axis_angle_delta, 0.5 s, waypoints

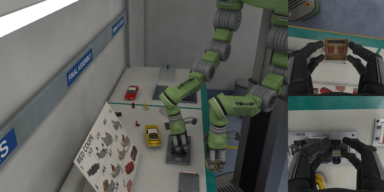R 488 124 56, -23 12 -96, 49 87 0, 28, tips 18 -22 147, 18 22 147, -18 20 146, -18 -21 146. L 468 335 114, 0 0 -100, 40 92 0, 54, tips 18 35 147, 18 -35 147, -18 -35 147, -18 35 147. Base. Camera 1076 1126 875, -33 -83 -44, -93 37 0

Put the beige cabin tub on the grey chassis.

right position: 0.1 0.0 0.9; rotation: 0.08 -0.64 -0.76 0.7; gripper: 2.8; thumb: 0.0 0.0 0.0; index: 0.0 0.0 0.0; middle: 0.0 0.1 0.1; ring: 0.0 -0.1 0.1
left position: 0.0 0.0 0.0; gripper: 5.1; thumb: 0.0 -0.1 0.0; index: 0.0 0.1 0.0; middle: 0.0 0.1 0.0; ring: 0.0 -0.1 0.0
